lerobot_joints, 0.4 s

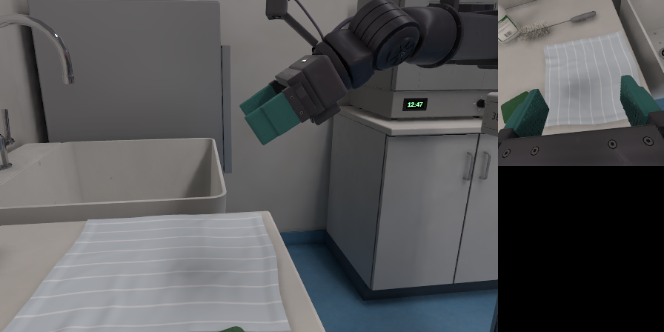R joints -24 67 110 -35 -42 44, 727 230 1054, 83 -5 -55, -6 -100 0, 94. Torso joints 684. Camera 802 702 1133, -13 -95 -29, -99 13 0
{"j1.pos": -24.4, "j2.pos": 66.5, "j3.pos": 109.8, "j4.pos": -35.1, "j5.pos": -42.2, "j6.pos": 43.6, "grip.pos": 100, "t1.pos": 684.4}

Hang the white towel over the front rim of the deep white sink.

{"j1.pos": -24.4, "j2.pos": 66.8, "j3.pos": 110.2, "j4.pos": -34.8, "j5.pos": -42.4, "j6.pos": 43.3, "grip.pos": 100, "t1.pos": 636.5}
